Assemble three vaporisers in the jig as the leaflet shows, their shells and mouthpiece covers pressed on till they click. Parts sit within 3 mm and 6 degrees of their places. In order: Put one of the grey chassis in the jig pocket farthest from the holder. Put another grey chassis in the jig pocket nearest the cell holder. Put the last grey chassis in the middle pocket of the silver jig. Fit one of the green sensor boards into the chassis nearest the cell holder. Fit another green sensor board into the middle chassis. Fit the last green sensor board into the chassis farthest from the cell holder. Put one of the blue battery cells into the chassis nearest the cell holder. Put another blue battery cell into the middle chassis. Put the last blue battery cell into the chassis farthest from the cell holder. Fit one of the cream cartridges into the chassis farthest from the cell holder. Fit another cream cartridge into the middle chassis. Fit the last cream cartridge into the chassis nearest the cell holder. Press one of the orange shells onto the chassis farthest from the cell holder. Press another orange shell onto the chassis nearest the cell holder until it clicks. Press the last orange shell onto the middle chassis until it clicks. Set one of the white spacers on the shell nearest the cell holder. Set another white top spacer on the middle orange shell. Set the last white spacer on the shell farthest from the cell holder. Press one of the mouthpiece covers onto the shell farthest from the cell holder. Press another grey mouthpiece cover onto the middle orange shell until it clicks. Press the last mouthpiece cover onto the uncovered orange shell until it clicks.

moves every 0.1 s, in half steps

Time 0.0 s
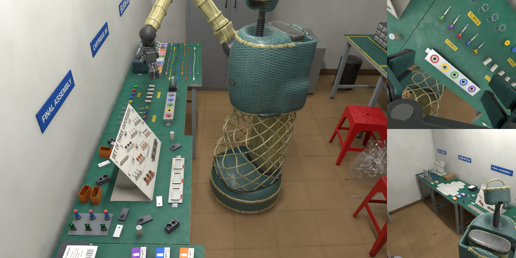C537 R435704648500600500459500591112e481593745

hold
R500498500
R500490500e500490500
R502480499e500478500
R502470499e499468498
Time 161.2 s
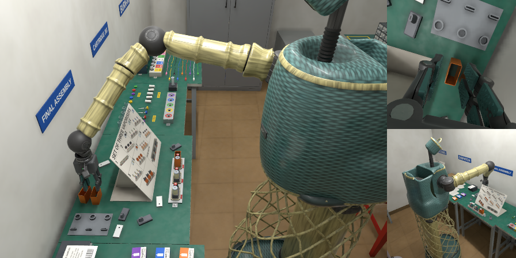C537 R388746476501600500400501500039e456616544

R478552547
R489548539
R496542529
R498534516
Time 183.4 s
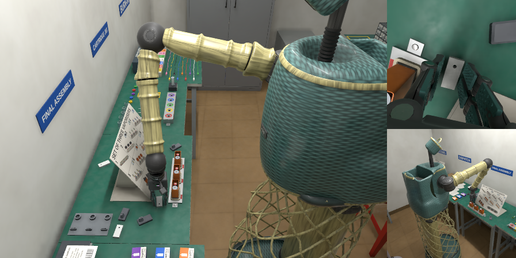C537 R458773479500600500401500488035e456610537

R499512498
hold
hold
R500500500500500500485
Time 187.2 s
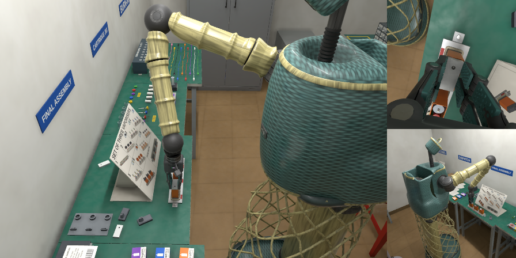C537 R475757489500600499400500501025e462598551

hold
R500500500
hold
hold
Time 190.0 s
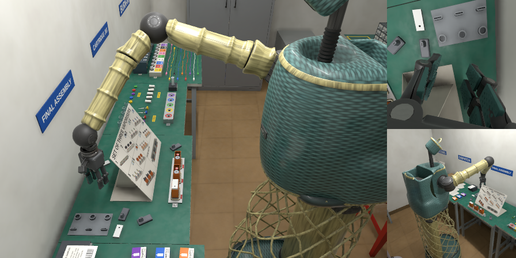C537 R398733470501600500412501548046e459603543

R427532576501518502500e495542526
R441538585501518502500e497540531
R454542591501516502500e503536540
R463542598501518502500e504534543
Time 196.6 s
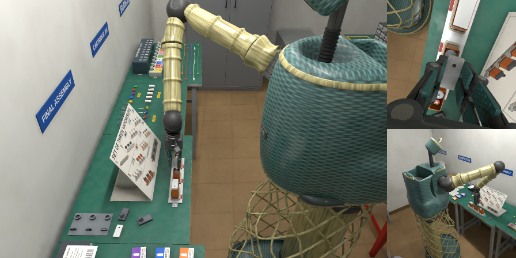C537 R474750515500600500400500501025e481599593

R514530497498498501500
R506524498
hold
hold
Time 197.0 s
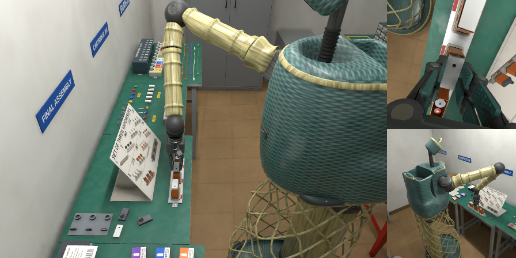C537 R476754515500600499400500501025e479604592

hold
R500500500
hold
R499502498
R501502497
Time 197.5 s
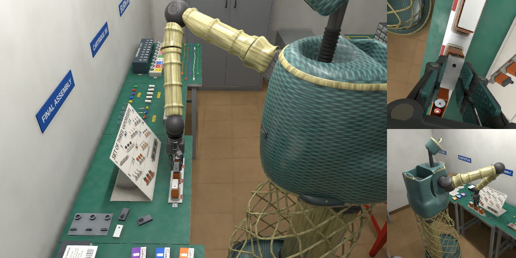C537 R476754515500600499400500501025e479604592

R501506497
R502508499
R500508500
R500510500e497514499
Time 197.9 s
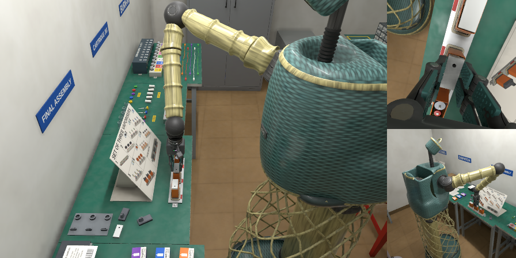C537 R476756515500600499400500501025e478605591

R500510500e498514501
R500508500e498510501
R500504500e498502501
Re499506498
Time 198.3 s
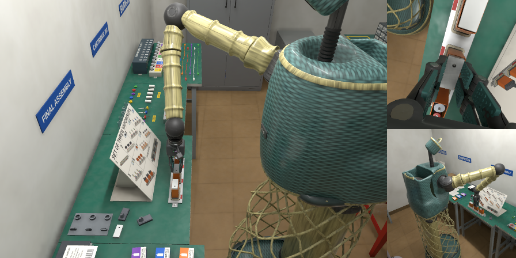C537 R476757515500600499400500501025e477607591

hold
hold
R500500500
hold
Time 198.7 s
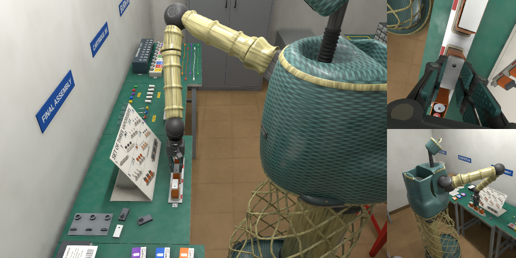C537 R476757515500600499400500501025e478607592

hold
hold
R500500500500500500512
hold
hold
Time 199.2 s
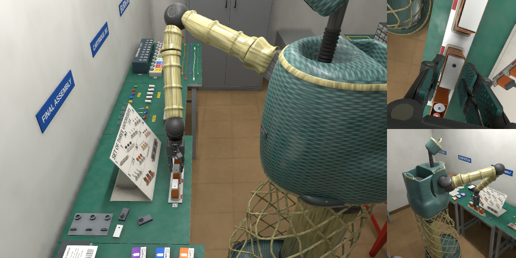C537 R476757515500600499400500501038e478607592

hold
R501498497
R497484493
R490468485
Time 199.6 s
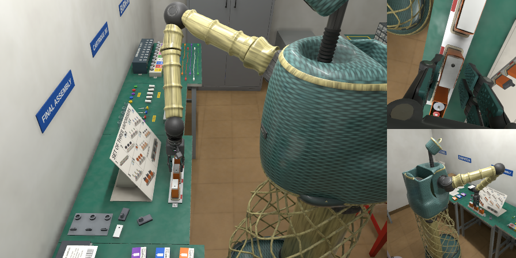C537 R475755514500600499400500501038e478606591

R477464462502502499500
R462470435e472480444
R449478415500504500500e463490433
R445488408500504500500e459498422
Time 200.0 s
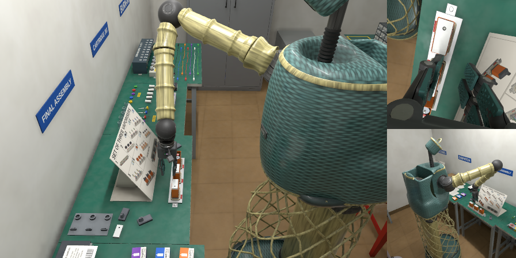C537 R468749502500600500400500503038e473601581

R442494407500504500500e458504415
R441498405e462510418
R441500405498502501500e466518423
R441504405498504501500e468522424
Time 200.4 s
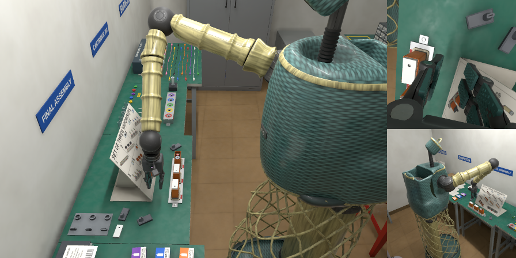C537 R453749479500600500400500505038e464603562

R437512411e470528424
R432520415499504503500e473534425
R428528421499504503500e475544430
R427532423500504500500e478548431
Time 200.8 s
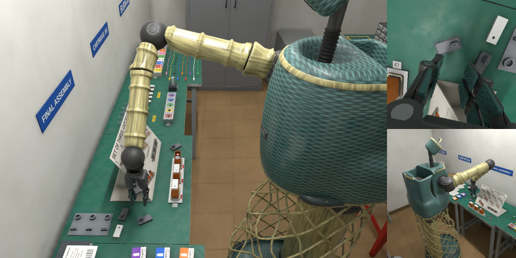C537 R438754461500600500400500508038e458611546

R429534429e480552433
R433534432499504503500e484556442
R439534442
R448534449499502503500
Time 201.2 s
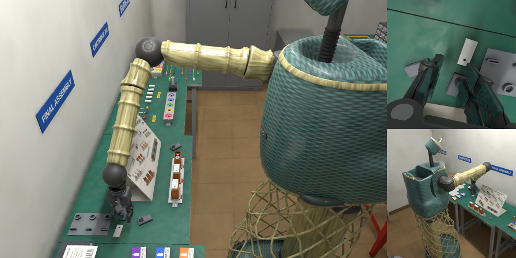C537 R424761446501600500401501511038e454622532

R459534462
R470534473499502503500
R482532486
R491528495
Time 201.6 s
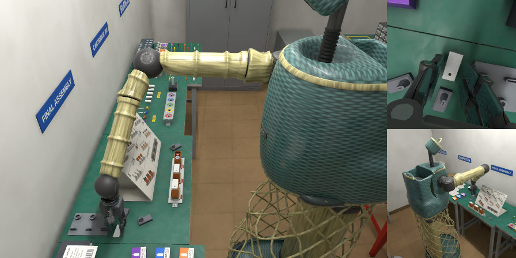C537 R418768441500600500401500512038e453630524

R497518499
hold
hold
R503514501e500516504
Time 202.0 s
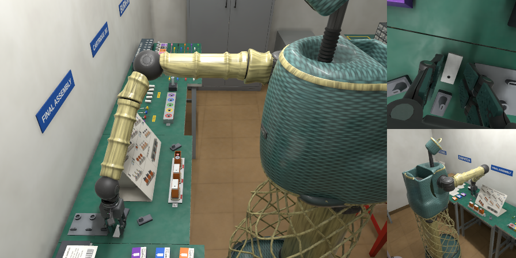C537 R418770441500600500401500512038e453632523

R503526501
R501526502
R499512498
hold
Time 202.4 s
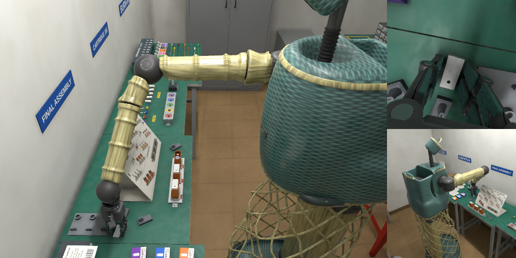C537 R418774441500600500401500512038e453636523

R502500499
R501500502500500500482
hold
hold
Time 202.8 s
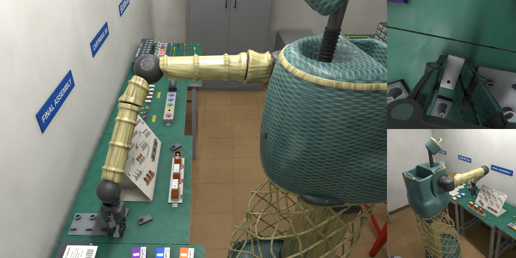C537 R418774441500600500401500512025e453636523

hold
R500496500500502500500
R503478503500508500492
R508458510500516500500
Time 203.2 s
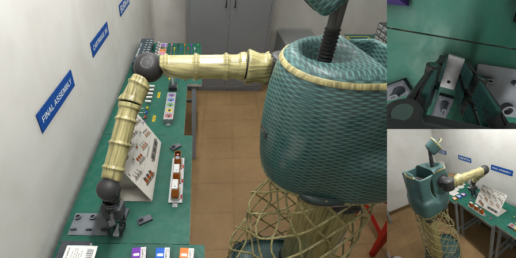C537 R418771442499600500401500516025e453634523

R522442524500526500500e503444529
R537440539502532499500e506438543
R548448550501536497500
R556458555501538497500
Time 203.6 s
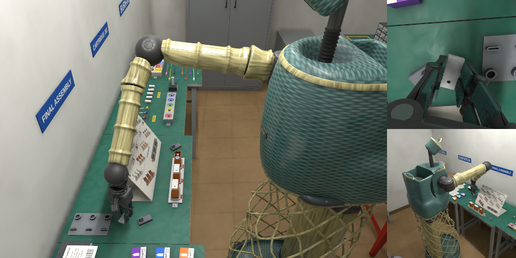C537 R427760450499600500408500540025e454621531

R562466555501538497500e513442544
R566468554502538499500e514448542
R564474559502538499500e516452545
R560478565499538498500e517458549
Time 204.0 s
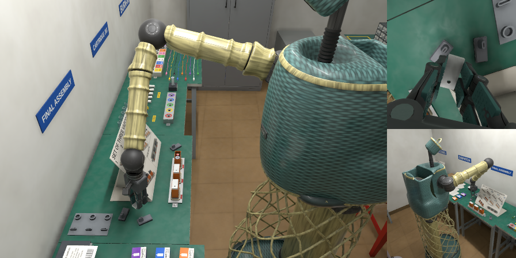C537 R439754461499600500421499561025e457608541

R552486572499538498500e519464553
R546488574501538497500e520470557
R543490578502538499500e521476560
R542492580502538499500e523478564
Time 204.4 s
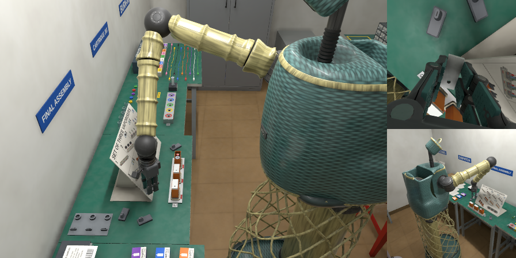C537 R451750479499600500445500584025e462601553

R540494581500538500500e525482565
R536496582500538500500e528486571
R535496583501538497500e531492574
R535496583501538497500e534494577
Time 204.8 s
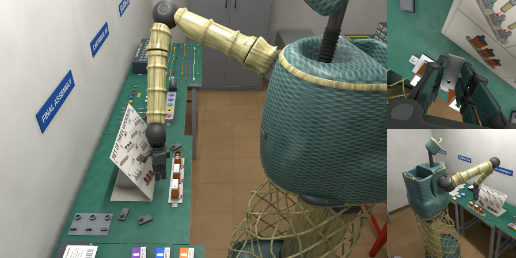C537 R459750498500600500471500596025e468598569

R535496583502536499500e539496577
R535496583502536499500e543498582
R534498581502538499500e547502582
R532500582500538500500e552504583
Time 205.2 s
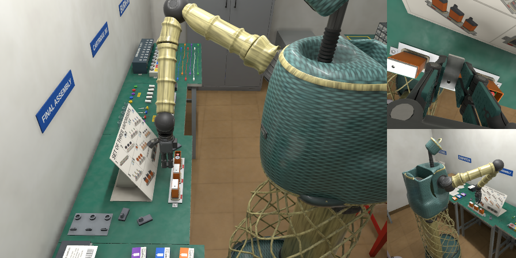C537 R466749513500600500496500600025e478598587

R533500584500538500500e559506584
R531500580502536499500e561508584
R531504574502532499500
R525504565502530499500
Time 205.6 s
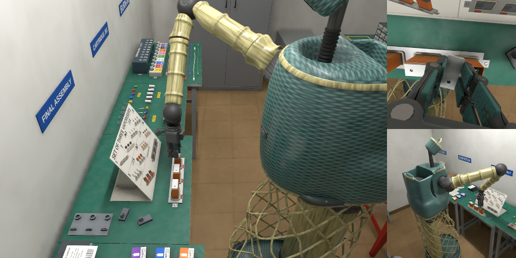C537 R473749531500600499523501597025e491600606

R521508554502522499500
R515512539502520499500
R508508520502552499500
R502502506500588500500e534542543
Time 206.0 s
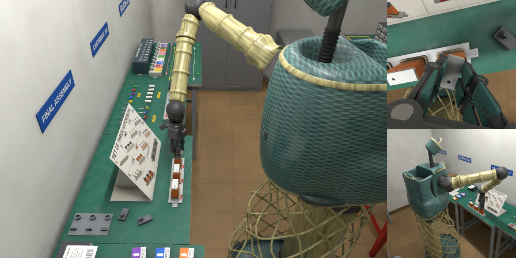C537 R476751540501600500556500583025e500603615

R500500500501604502500
R500500500501606502500
R502500499500608500500e527540530
R501500497500600500500
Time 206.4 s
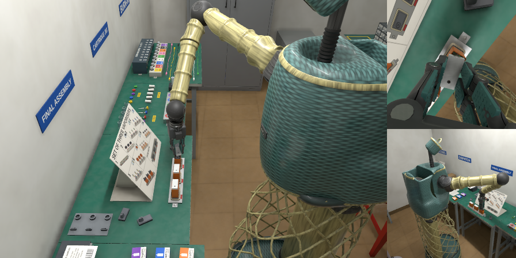C537 R476752540500600500598500518025e506612623

R501510497500562500500
R499516498500522500500
R499512498
hold
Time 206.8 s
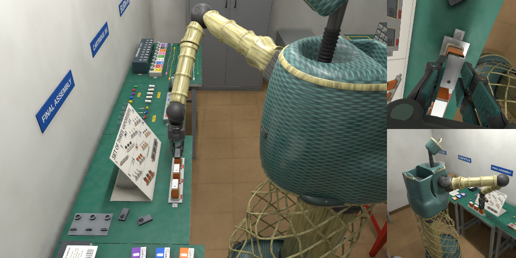C537 R476754540500600500600500499025e506616624

hold
hold
R500502500
R500504500
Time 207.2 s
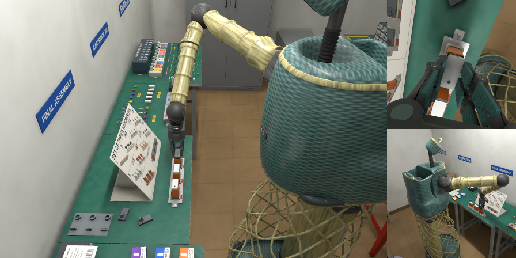C537 R476754540500600500600500499025e506616624

R500506500
R502508499
R501508497
R499508498
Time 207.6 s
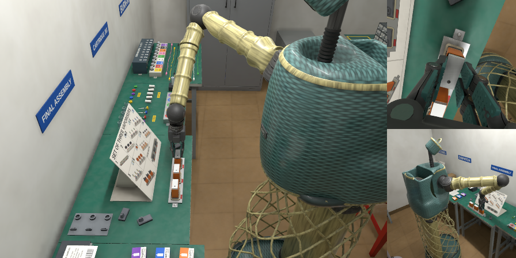C537 R476756540500600500600500500025e505617623

R499508498
R500508500
R500506500
hold
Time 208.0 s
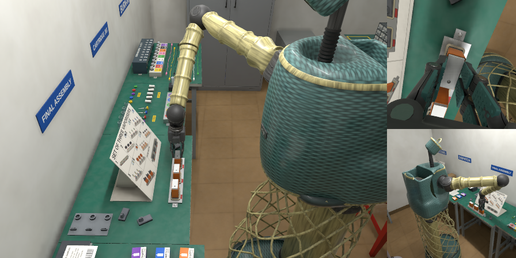C537 R476757540500600500600500500025e505617623

R502504499
hold
hold
R500500500
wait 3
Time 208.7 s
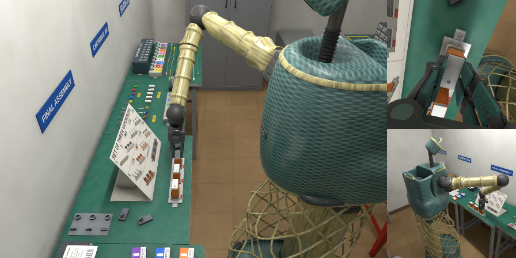C537 R476757540500600500600500500025e505617623

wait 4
R500500500500500500512
hold
hold
hold
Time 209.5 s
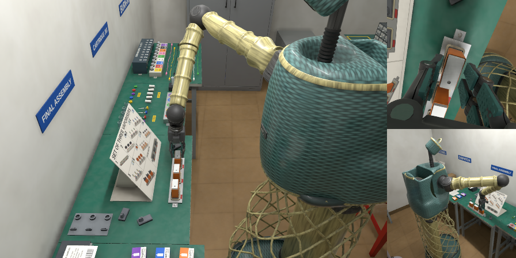C537 R476757540500600500600500500038e505617623

R500496496
R498484484500496500500
R492472469500490500500
R483470445500482500500
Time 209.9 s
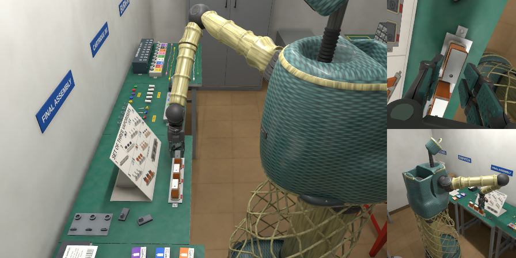C537 R475754537500600500600500503038e503615621

R475472420500476500512
R469476405500476500500
R466478397500476500500e423482412
R466482397500478500500e426488411
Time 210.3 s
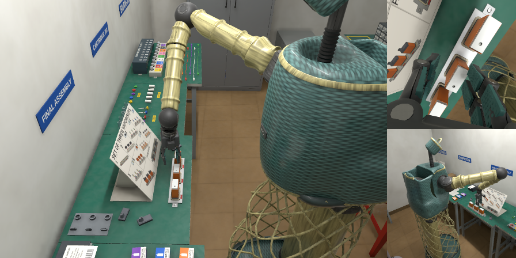C537 R469749521500600500598500519050e487610604

R464484398500482500500e432490408
R462486397498488501500e440492412
R462488397498492501500e447498413
R458490398498498501500e451500414
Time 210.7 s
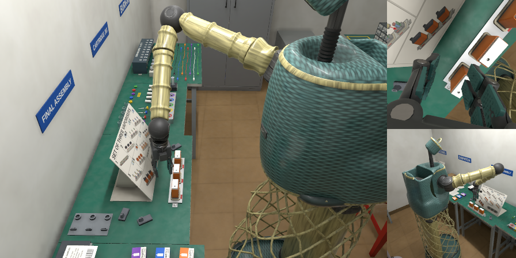C537 R460746496500600500595500531050e472608584

R453492402500504500500e456504414
R446498405500510500500e460510419
R438504413498514501500e466518423
R426516426498518501500e470528434
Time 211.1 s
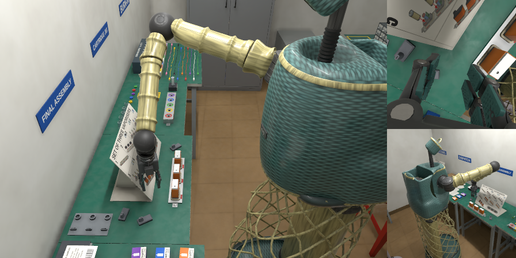C537 R450745477501600500596499526050e463610565

R417528442499524503500e474538444
R414538463499528503500e478540450
R420544476498528501500e483544462
R431548482498526501500e486548469
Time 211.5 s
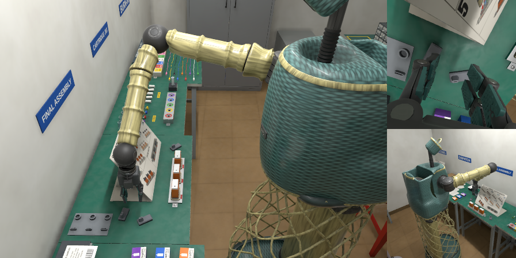C537 R430753465501600500600499506050e458619553

R444546488501524502500e488542468
R458544491501522502500e491540476
R470540495499516503500
R487536499499510503500
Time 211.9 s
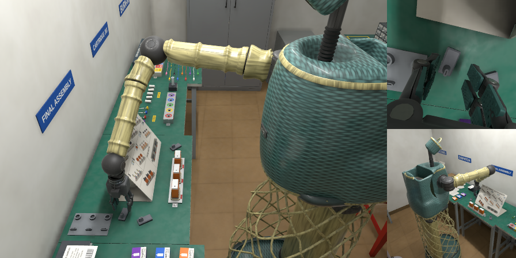C537 R421762462501600500600499490050e456628547

R496528501
R501514502
hold
hold
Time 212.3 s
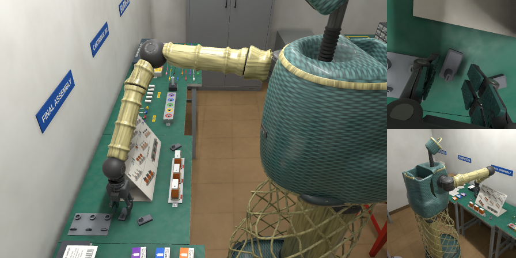C537 R420766462500600500599500488050e455630546

hold
R498514501
R498528501
R500536500e496528495
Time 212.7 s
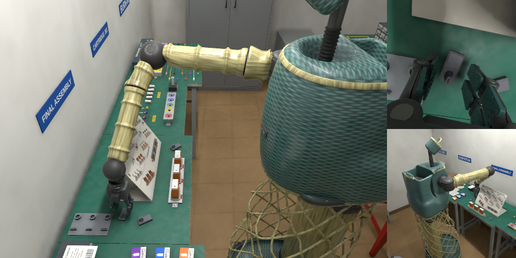C537 R420769463500600500599500488050e455632545

R500532500e498528494
R502522499
R499508498
R502506499
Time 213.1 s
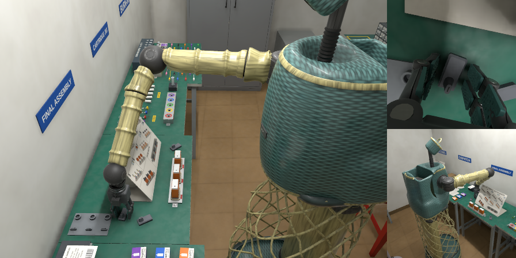C537 R420774463500600500599500488050e455636544

hold
R500500500500500500468
hold
hold
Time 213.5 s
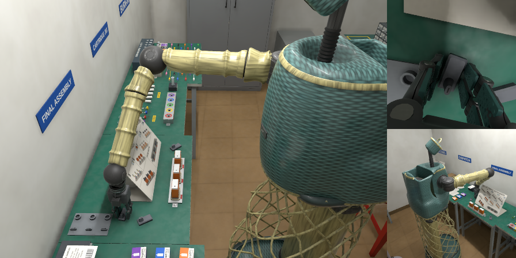C537 R420775463500600500599500488030e455636544

hold
R502496499
R509478501500494500500
R520458503500484500500
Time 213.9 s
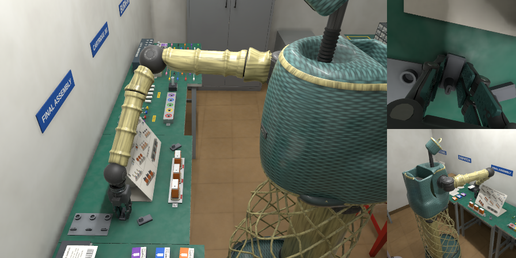C537 R421773463500600500600500490030e455634545

R543442507500476500500e507454529
R564436509500472500500e510448537
R577434515500470500500e513442540
R584436523502470499500e516436537
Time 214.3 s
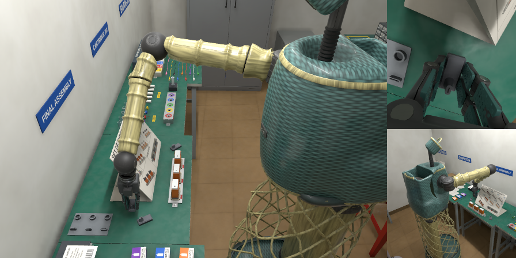C537 R431761464499600499600501508030e457623552

R584440540501474497500e522444551
R576446558501478497500e528448566
R564462580501482497500e534460581
R552478595501486497500e539472590
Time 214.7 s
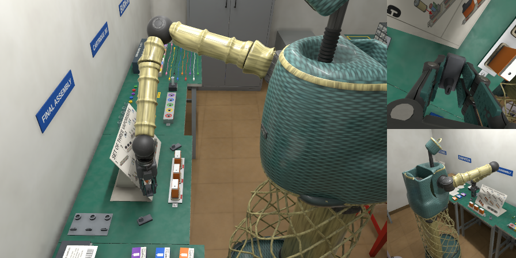C537 R448749474499600499596501526030e463611566

R546488602501492497500e545480592
R543494604e549484592
R543498605502504499500e554490595
R544498607502510499500e559494597
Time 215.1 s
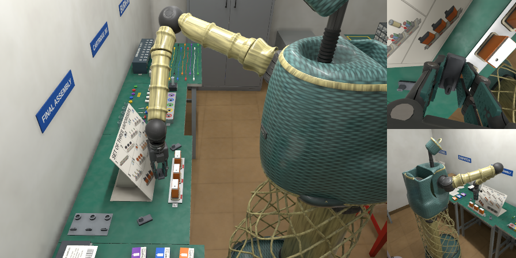C537 R459746499500600499595500530030e474608586

R541500606502514499500e566498597
R541504604502518499500e572504596
R539504599502522499500e577508592
R536504593502522499500e575508582
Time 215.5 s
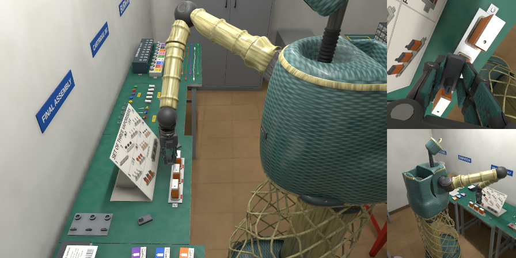C537 R469747521500600499598500518030e490609608

R532506582502522499500e571514573
R527510569502520499500e565518563
R522514556502518499500
R517516543502514499500
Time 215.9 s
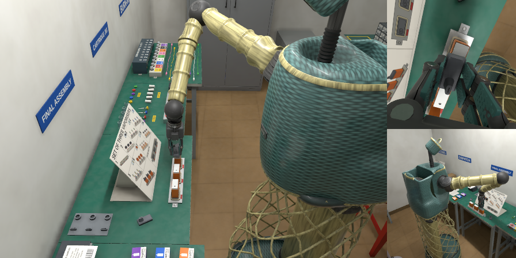C537 R475749537500600500600500503030e505612622

R509518522
R504520505500502500500
R499514498
R499504498
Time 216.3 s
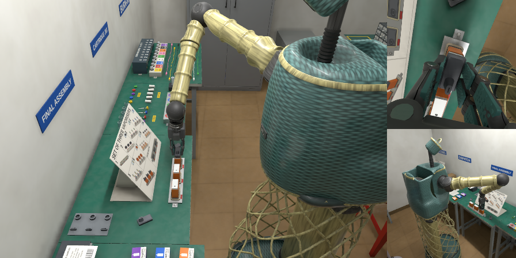C537 R476753540500600500600500499030e506614624

hold
hold
R500504500
R500508500
